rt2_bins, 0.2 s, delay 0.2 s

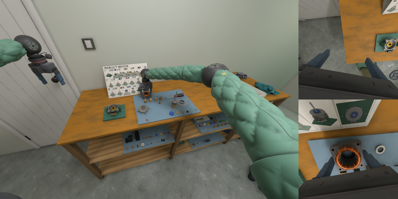R 926 100 896, 0 0 -100, 44 -90 0, 84. L 657 652 1148, 0 0 -100, 0 -100 0, 110. Camera 150 14 1461, 78 5 -63, 7 -100 0

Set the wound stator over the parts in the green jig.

0 128 128 138 128 128 128 82 129 128 128 128 128 128 0
